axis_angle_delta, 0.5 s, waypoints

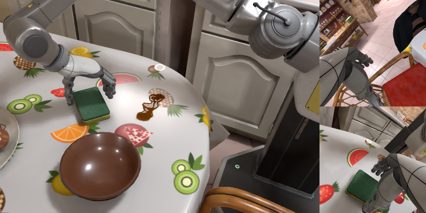R 290 -649 48, 0 0 -100, -76 65 0, 86, tips 10 0 134, 25 102 136, 6 102 135, -11 102 131. L 641 -42 329, 0 0 -100, -100 0 0, 104, tips 9 10 133, 25 -112 135, 6 -113 135, -11 -113 131. Camera 803 -258 633, -67 -24 -70, -39 92 6

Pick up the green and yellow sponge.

right position: 0.0 0.0 -2.8; rotation: -0.23 -0.30 -0.92 0.7; gripper: 7.2; thumb: 0.1 0.7 0.0; index: 0.0 -0.8 0.0; middle: 0.0 -0.9 0.0; ring: 0.0 -0.9 0.0
left position: 0.0 0.0 0.0; rotation: -0.68 -0.73 -0.05 0.1
